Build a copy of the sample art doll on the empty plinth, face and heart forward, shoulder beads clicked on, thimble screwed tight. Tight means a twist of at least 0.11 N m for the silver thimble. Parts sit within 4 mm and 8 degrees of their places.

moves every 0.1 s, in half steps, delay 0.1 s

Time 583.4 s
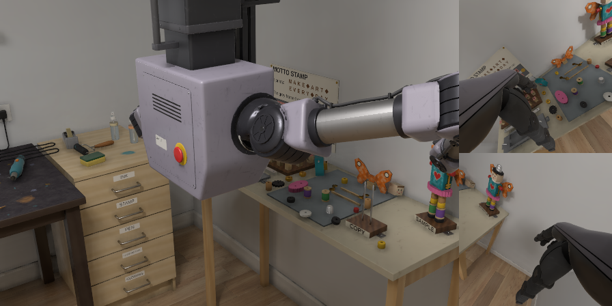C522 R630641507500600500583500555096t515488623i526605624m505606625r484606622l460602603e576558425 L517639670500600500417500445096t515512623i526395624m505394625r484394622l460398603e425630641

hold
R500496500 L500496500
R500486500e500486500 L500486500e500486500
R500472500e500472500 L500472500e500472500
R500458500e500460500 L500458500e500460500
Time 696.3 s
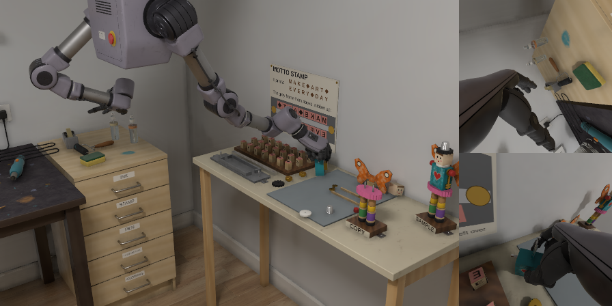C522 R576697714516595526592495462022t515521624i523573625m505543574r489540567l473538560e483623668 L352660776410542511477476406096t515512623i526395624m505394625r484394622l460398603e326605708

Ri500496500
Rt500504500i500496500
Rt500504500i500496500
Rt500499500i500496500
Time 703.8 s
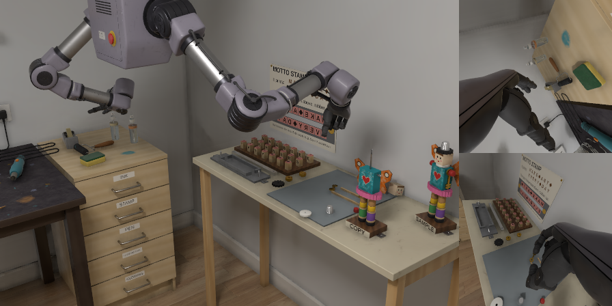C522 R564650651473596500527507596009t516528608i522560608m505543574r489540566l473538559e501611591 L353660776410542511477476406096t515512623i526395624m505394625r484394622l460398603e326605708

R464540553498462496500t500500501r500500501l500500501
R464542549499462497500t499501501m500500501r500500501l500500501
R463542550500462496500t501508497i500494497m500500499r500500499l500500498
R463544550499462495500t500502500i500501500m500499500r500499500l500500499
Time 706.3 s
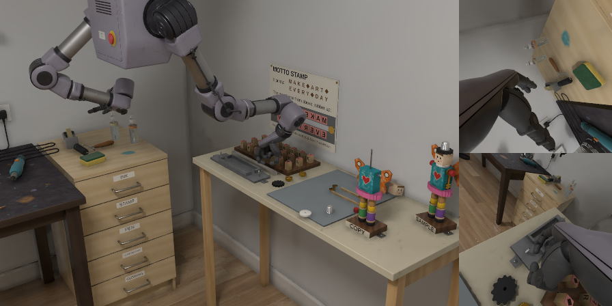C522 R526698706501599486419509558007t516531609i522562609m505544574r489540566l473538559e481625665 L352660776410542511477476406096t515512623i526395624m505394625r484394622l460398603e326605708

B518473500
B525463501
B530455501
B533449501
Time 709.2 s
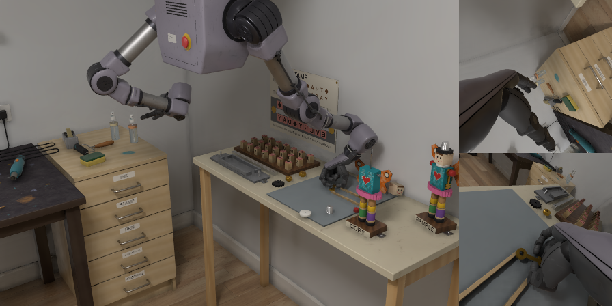C522 R584712680501599486419509558006t516532608i522562609m505544574r489540566l473538559e546621642 L410660751410542511477476406096t515512623i526395624m505394625r484394622l460398603e384605683

R496500500
Ri500495500
Rt500502500i499495500
Rt500502500i499495500
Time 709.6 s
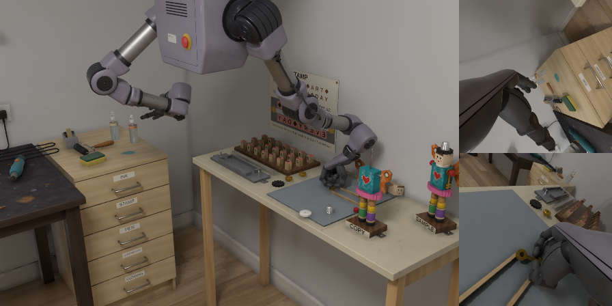C522 R583712680501599486419509558000t515536608i522555610m505544574r489540566l473538559e546622642 L410660751410542511477476406096t515512623i526395624m505394625r484394622l460398603e384605683

Rt500503500i499495500
Rt500499500i500499500
Rt501502499i500498498m500500499r500500499
R500502500t501503498i500497497m500500497r500500497l500500498
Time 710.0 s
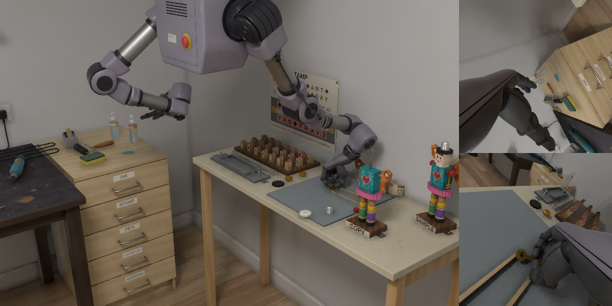C522 R583712680500599486419509558000t515537609i521553610m505544574r489540566l473538559e546622642 L410660751410542511477476406096t515512623i526395624m505394625r484394622l460398603e384605683

Rt501504498
Rt501504498i500496498m500500497r500500497l500500497
R500500500m500500497r500500497
R500494500m500500497l500500498
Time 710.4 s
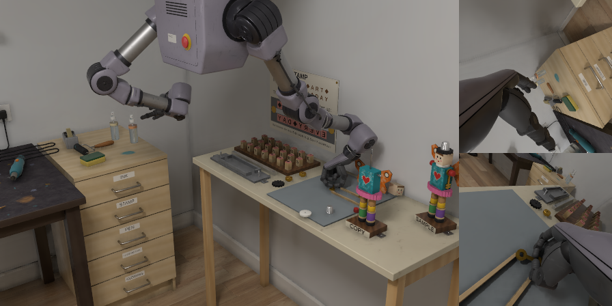C522 R583712680500599486419509558000t515537608i521553609m505544571r489540563l473538557e546622642 L410660751410542511477476406096t515512623i526395624m505394625r484394622l460398603e384605683

R499488502t501504499i500495498m500500497r500501498l500501498
R499484502
R499480502t501506498i500494497m500500497r500501498l500501498
R500474504t501507497i499493496m500500497r500501497l500501498
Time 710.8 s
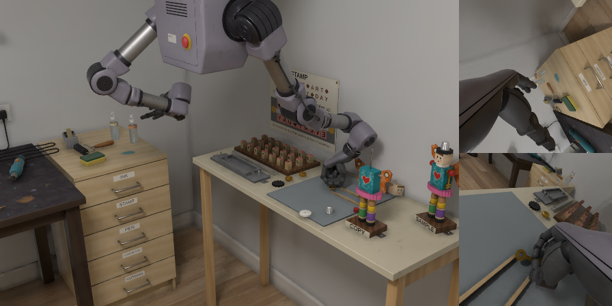C522 R583709680500599486419509558000t515537608i521552610m505544567r488541560l473539555e544623641 L410660751410542511477476406096t515512623i526395624m505394625r484394622l460398603e384605683

R500474504
R500482504t501508497m500501498r500501498l500501498
hold
hold
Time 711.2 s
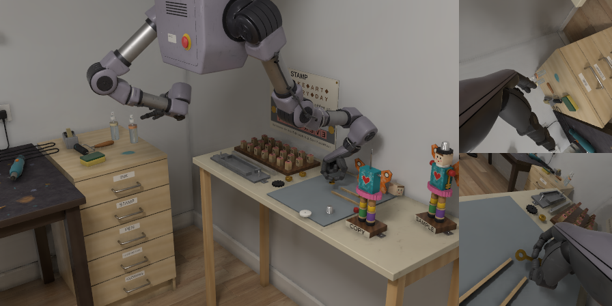C522 R583705681501599486419509558000t515538609i521552610m505545564r488542557l472540552e542624640 L410660751410542511477476406096t515512623i526395624m505394625r484394622l460398603e384605683

hold
R488480488497506505500t501507496m500500499r500501499
R475460476495514509500
R460448462492522514500
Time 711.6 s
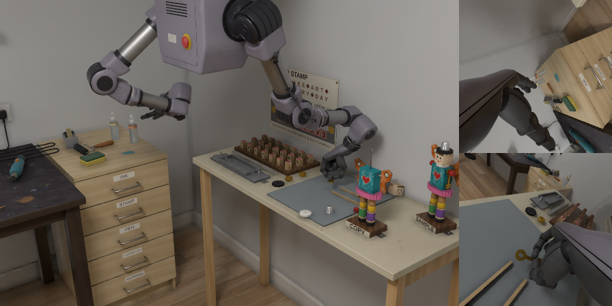C522 R582702679498599485420508560000t515538609i521552610m505545563r488543556l472540552e541625640 L410660751410542511477476406096t515512623i526395624m505394625r484394622l460398603e384605683

R454442456492528518500
R452440455491532523500
R455442455493532524500
R458446457493532524500
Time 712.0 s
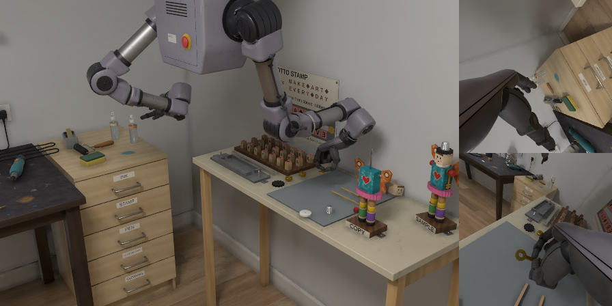C522 R572690671482597482433502575000t515538609i521552610m505545563r488543556l472540552e530632630 L410660751410542511477476406096t515512623i526395624m505394625r484394622l460398603e384605683

R460448458495532525500
R460450458496532526500
R460450458497532524500
R459448455499532525500
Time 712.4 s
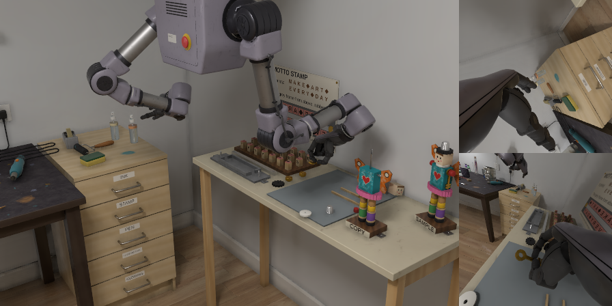C522 R562677661462591486455495589000t515538609i521552610m505545563r488543556l472540552e523636611 L410660751410542511477476406096t515512623i526395624m505394625r484394622l460398603e384605683

R456446453501534526500
R453442449502532524500
R451442450503530523500
R454448456503524518500
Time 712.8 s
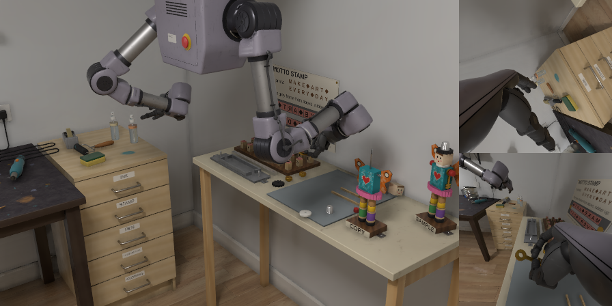C522 R553667653448585495474489596000t515538609i521552610m505545563r488543556l472540552e520636593 L410660751410542511477476406096t515512623i526395624m505394625r484394622l460398603e384605683

R464460467504516514500
R480476483
hold
hold
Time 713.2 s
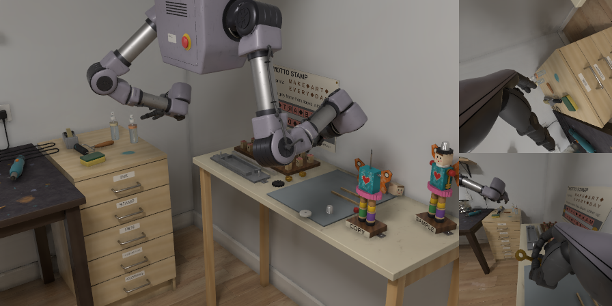C522 R547660648442581502484486598000t515538609i521552610m505545563r488543556l472540552e519630572 L410660751410542511477476406096t515512623i526395624m505394625r484394622l460398603e384605683

hold
B500500499
B500496490
B501488473
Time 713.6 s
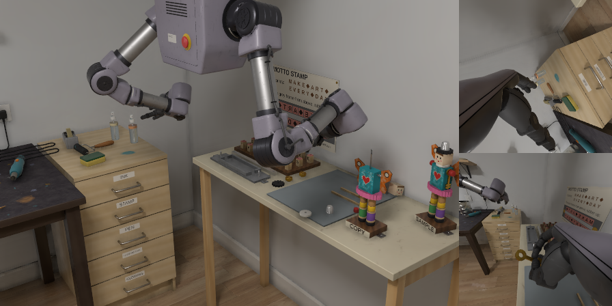C522 R547660648441581502485486598000t515538609i521552610m505545563r488543556l472540552e519630572 L410660751410542511477476406096t515512623i526395624m505394625r484394622l460398603e384605683

B503479455
B503474442
B503472437
B503473440
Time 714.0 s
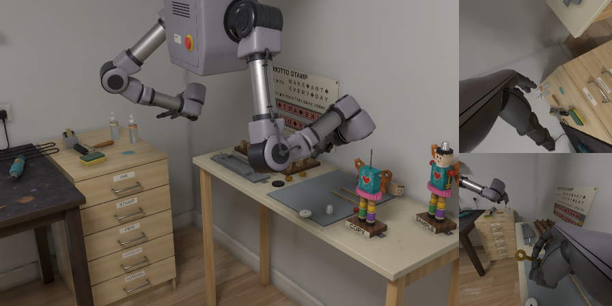C522 R552660631442581510498486599000t515538609i521552610m505545563r488543556l472540552e515630561 L430660752412542523464476410096t515512623i526395624m505394625r484394622l460398603e393605687

B503477450
B502484465
B501493485
hold
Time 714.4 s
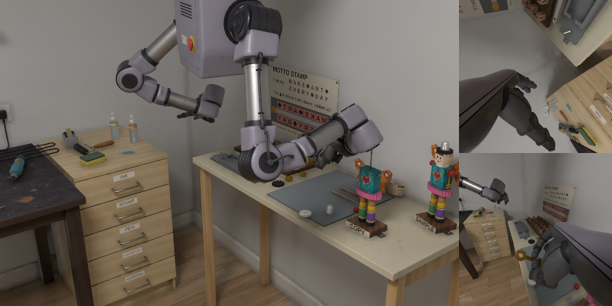C522 R554660613444581518511486598000t515538609i521552610m505545563r488543556l472540552e508630548 L450660749416542534453476415096t515512623i526395624m505394625r484394622l460398603e406605690

hold
hold
hold
hold
R508502482499504506500
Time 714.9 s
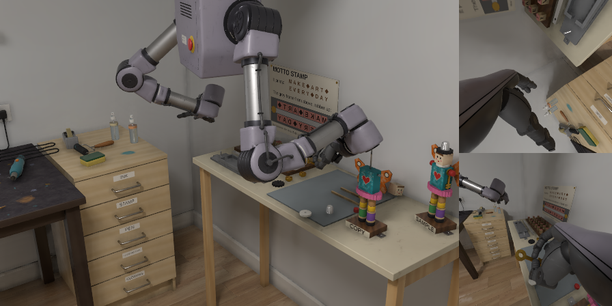C522 R554660614444581518511486598000t515538609i521552610m505545563r488543556l472540552e508630548 L449660750416542534453476415096t515512623i526395624m505394625r484394622l460398603e406605691

R519504460498510511500
R528506433498518520500
R526508420498522527500
R526510413499524530500
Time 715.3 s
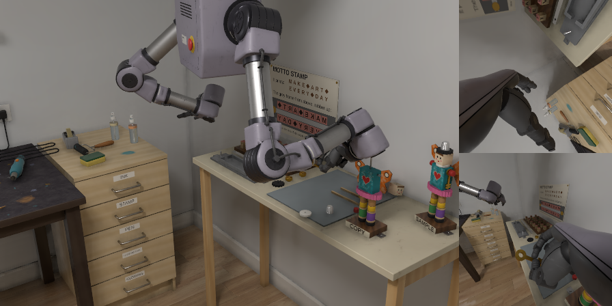C522 R558661605437575522520489597000t515538609i521552610m505545563r488543556l472540552e514620532 L449660750416542534453476415096t515512623i526395624m505394625r484394622l460398603e406605691

R525512415499526530500
R522510423500526528500
R522510423502526529500
R527510427504526528500
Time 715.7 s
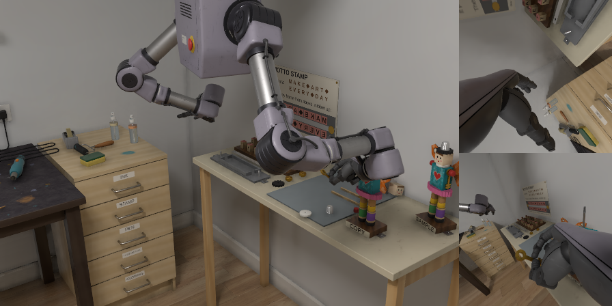C522 R562662588428561534539495592000t515538609i521552610m505545563r488543556l472540552e519607518 L449660750416542534453476415096t515512623i526395624m505394625r484394622l460398603e406605691

R533514436506526529500
R545516452506526529500
R554518471506526529500
R559520498509524528500
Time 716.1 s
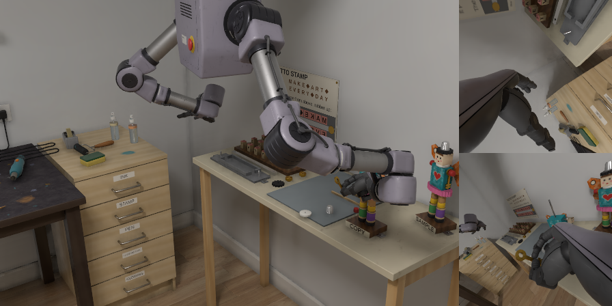C522 R570664576425543550557502582000t515538609i521552610m505545563r488543556l472540552e524608520 L449660750416542534453476415096t515512623i526395624m505394625r484394622l460398603e406605691

R559520518509524528500
R553520536510524527500
R552518542513526526500
R552518545514526524500
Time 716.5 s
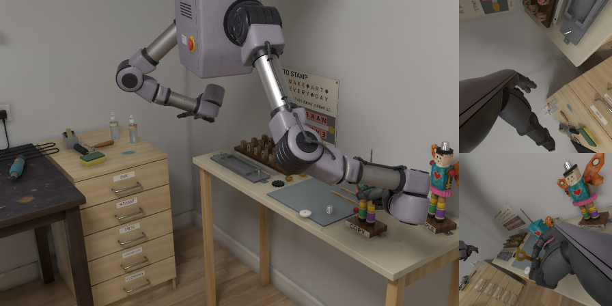C522 R582668581429524566569509571000t515538609i521552610m505545563r488543556l472540552e531616532 L449660750416542534453476415096t515512623i526395624m505394625r484394622l460398603e406605690

R556520547514526524500
R560520552514524524500
R562520557515524523500
R554516550511518516500
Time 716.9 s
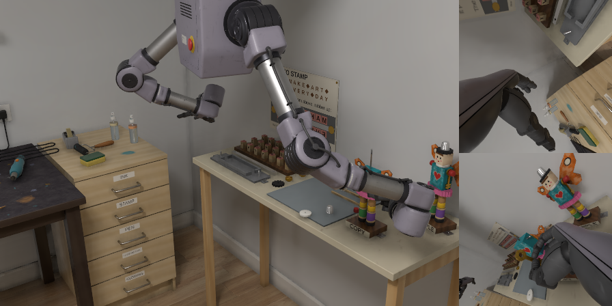C522 R593670590438506578578514561000t515538609i521552610m505545563r488543556l472540552e537621541 L449660750416542534453476415096t515512623i526395624m505394625r484394622l460398603e406605690

R540514535507512511500
R524508519
hold
hold
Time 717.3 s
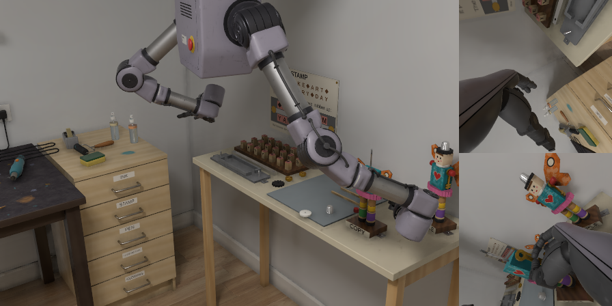C522 R602673598446495584582518554000t515538609i521552610m505545563r488543556l472540552e545622551 L449660750416542534453476415096t515512623i526395624m505394625r484394622l460398603e406605690

hold
R499500502500500500500
R497498505502500501500
R491498511
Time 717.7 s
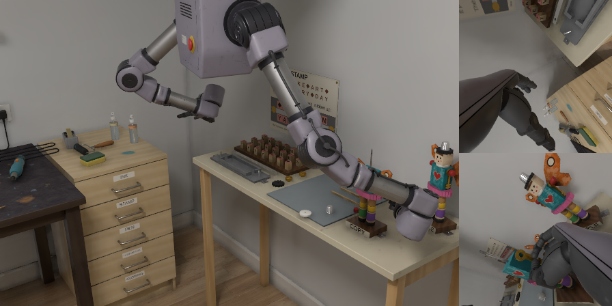C522 R602673598446496584582518554000t515538609i521552610m505545563r488543556l472540552e545622551 L449660750416542534453476415096t515512623i526395624m505394625r484394622l460398603e406605691

R488500516
R487500518
R491500516
R495500509
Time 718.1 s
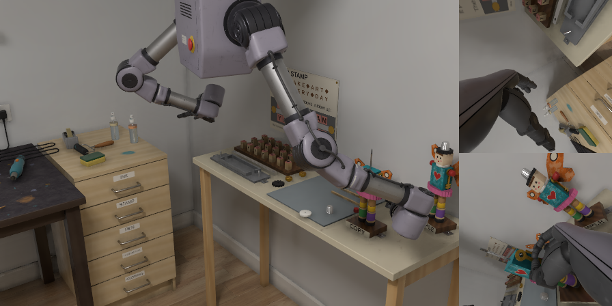C522 R600673601446495584582518554000t515538609i521552610m505545563r488543556l472540552e541624550 L449660750416542534453476415096t515512623i526395624m505394625r484394622l460398603e406605691

R498500503
hold
hold
R500500500t501505497i499494496
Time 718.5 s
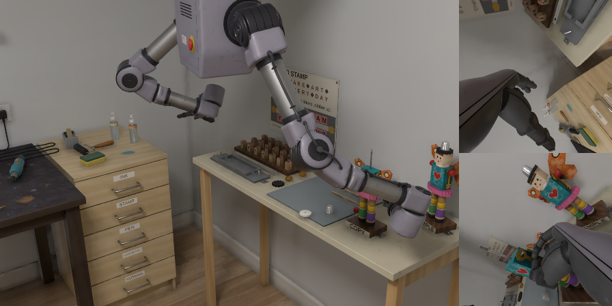C522 R599673602446495584582518554000t515538609i521552610m505545563r488543556l472540552e540624550 L449660750416542534453476415096t515512623i526395624m505394625r484394622l460398603e406605691

Rt501502499i500498499
Rt500499500i500501500
hold
Rt500499500i500502500
Rt500497500i500504500m500499503r500499502l500499502
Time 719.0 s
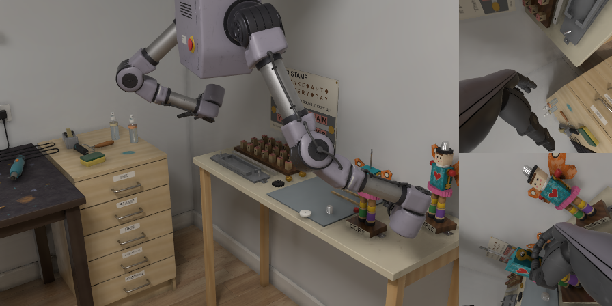C522 R599673602446495584582518554000t515537609i521553610m505545563r488543556l472540552e540624550 L449660750416542534453476415096t515512623i526395624m505394625r484394622l460398603e406605691

Rt501494500i501507500m500500506r500499505l500499504
R502500497t501493500i501508500m500500506r500499505l500499505
R513500478t500496500m500500506r500499505l500499505
R518500457499498502500t500499500m500499505r500499504l500499504
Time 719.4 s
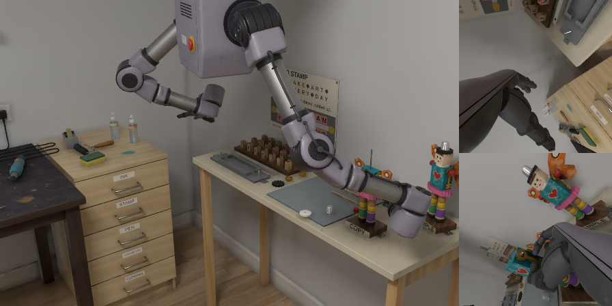C522 R600673601446495584582518554008t516530609i522562610m505544570r488542562l473538557e542624550 L449660750416542534453476415096t515512623i526395624m505394625r484394622l460398603e406605691

R487502451490496508500m500499504r500498504
R444506460481492517500
R410512475475490522500
R410508491474490524500r500500501
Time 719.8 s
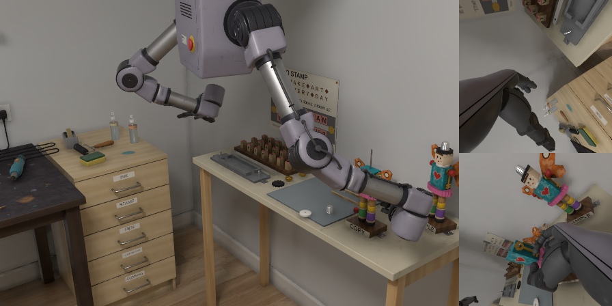C522 R591674593442499581577532555007t515531609i522562610m505543574r489540565l473538559e533622541 L449660750416542534453476415096t515512623i526395624m505394625r484394622l460398603e406605691

R410506498472490523500
R409506497472490523500
R407506496473492521500
R409506497474492520500
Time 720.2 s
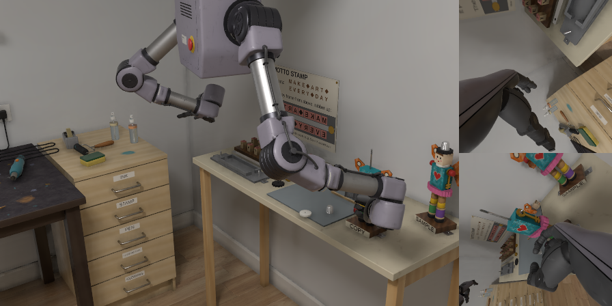C522 R572675592437504577566555551007t515531609i522562610m505543574r489540566l473538559e516619531 L449660750416542534453476415096t515512623i526395624m505394625r484394622l460398603e406605691

R424506499482494515500
R443504499488494509500
R469502498
R489500498
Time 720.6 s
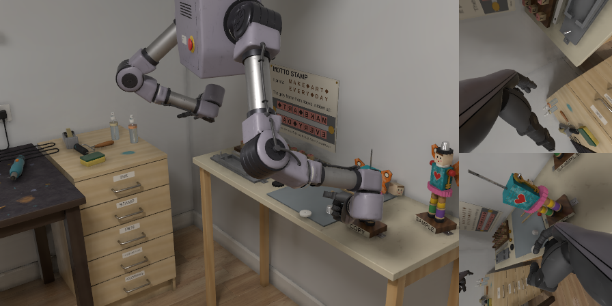C522 R559676592433507574560565547007t515531609i522562610m505543574r489540566l473538559e509616527 L449660750416542534453476415096t515512623i526395624m505394625r484394622l460398603e406605691

hold
hold
B500501501
B499509510
B496523526
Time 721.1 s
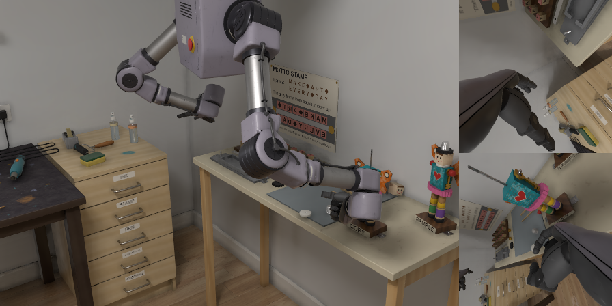C522 R559676592433507574559565548007t515531609i522562610m505543574r489540566l473538559e509615527 L449660750416542534453476415096t515512623i526395624m505394625r484394622l460398603e405605691

B493539544
B491551556
B490556562
B490555560
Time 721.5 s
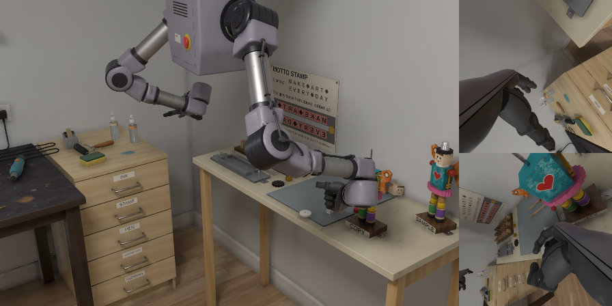C522 R556676612426507566554565554007t515531609i522562610m505543574r489540566l473538559e513615542 L430660758413542525463476410096t515512623i526395624m505394625r484394622l460398603e394605694

B492546551
B494533537
B497516518
hold
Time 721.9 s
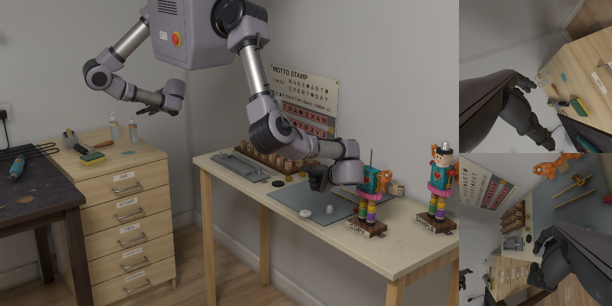C522 R548677642416507554545565562007t515531609i522562610m505543574r489540566l473538559e516616565 L401660766410542512476476406096t515512623i526395624m505394625r484394622l460398603e375605698

hold
hold
hold
hold
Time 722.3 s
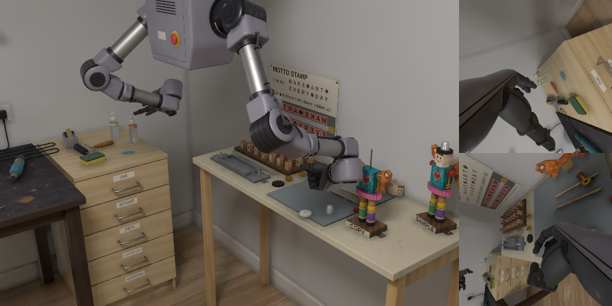C522 R548676642416507554545565562007t515531609i522562610m505543574r489540566l473538559e516615566 L400660766410542511477476406096t515512623i526395624m505394625r484394622l460398603e375605698

R513504501499504495500
R528508503495510488500
R539512504492514482500
R538512506488518477500
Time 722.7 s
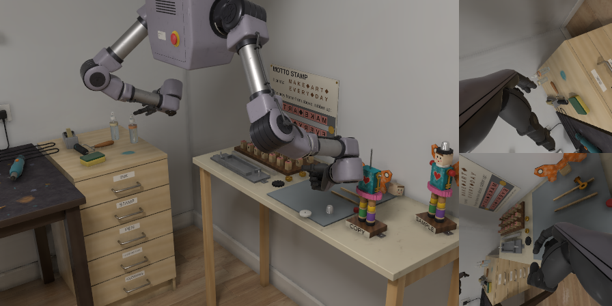C522 R551677643418511556549564559007t515531609i522562610m505543574r489540566l473538559e517615566 L400660766410542511477476406096t515512623i526395624m505394625r484394622l460398603e375605698

R535514507485522475500
R534512506483522474500
R533510508481522473500
R530510508480522474500
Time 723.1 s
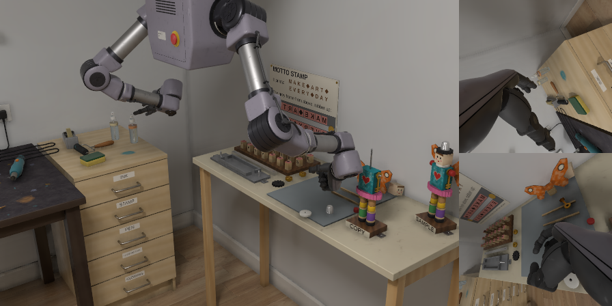C522 R559681644430531565567559545007t515531609i522563610m505543574r489540566l473538559e515613563 L400660766410542511477476406096t515512623i526395624m505394625r484394622l460398603e374605698

R530510508479522476500
R529510510478522478500
R527510509475522479500
R524510510474524480500
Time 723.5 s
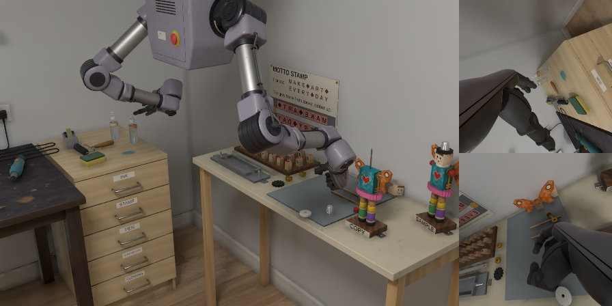C522 R567684646447551568582551525007t515531609i522563610m505543574r489540566l473538559e508616565 L400660766410542511477476406096t515512623i526395624m505394625r484394622l460398603e374605698

R526510511473524482500
R528510512473522482500
R526510511471522485500
R526512511470522487500
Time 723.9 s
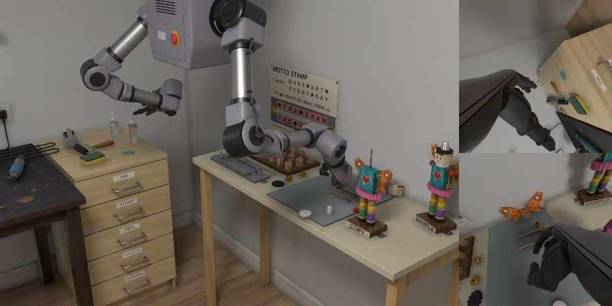C522 R574686648468571562591541501007t515531609i522563610m505543574r489540566l473538559e496626578 L400660766410542511477476406096t515512623i526395624m505394625r484394622l460398603e375605698

R528512512469524489500
R527512514468522491500
R527512514467522492500
R529512515466522494500
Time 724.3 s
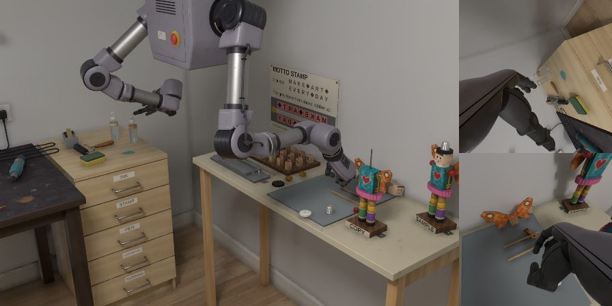C522 R579689649481584551592533481007t515531609i522563610m505543574r489540566l473538559e492632592 L400660766410542511477476406096t515512623i526395624m505394625r484394622l460398603e375605698

R530512513468522495500
R530514513467522497500
R530516516467522501500
R532514517468522502500
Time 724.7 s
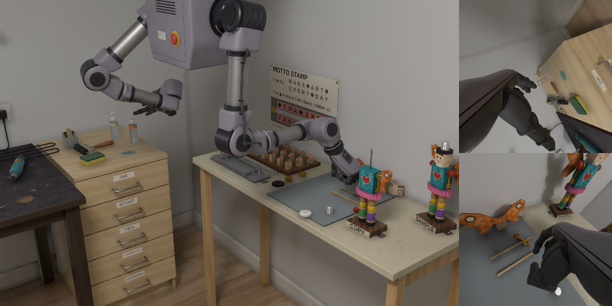C522 R587692651491595531588522458007t515531609i522563610m505543574r489540566l473538559e495637616 L400660766410542511477476406096t515512623i526395624m505394625r484394622l460398603e375605698

R535514516467522504500
R536516514466522506500
R539516516468522507500
R540518514469522510500
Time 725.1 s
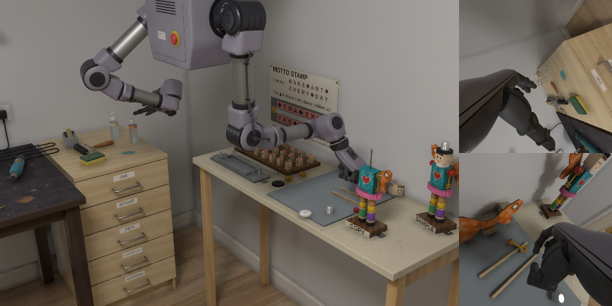C522 R593695653491599513581515443007t515531609i522563610m505543574r489540566l473538559e503637627 L400660766410542511477476406096t515512623i526395624m505394625r484394622l460398603e374605698

R544518516471522511500
R545518517472520512500
R541516513478516510500
R533512510485510505500
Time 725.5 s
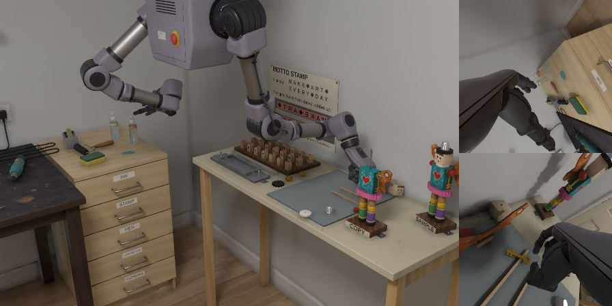C522 R602699656484599494570507429007t515531609i522563610m505543574r489540566l473538559e520633641 L400660766410542511477476406096t515512623i526395624m505394625r484394622l460398603e374605698

R519508504494504503500
hold
R500500500500500500500
hold
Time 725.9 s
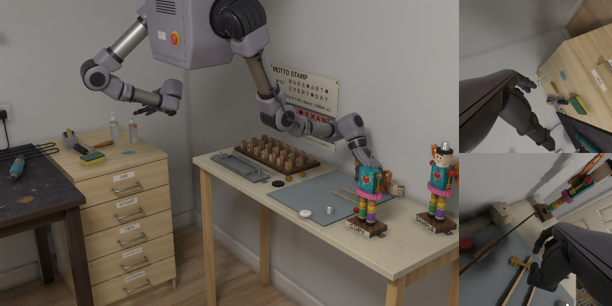C522 R606701657481597488566504425007t515531609i522563610m505543574r489540566l473538559e529629646 L400660766410542511477476406096t515512623i526395624m505394625r484394622l460398603e374605698

R500504500
R495520497
R491534495
R490540497
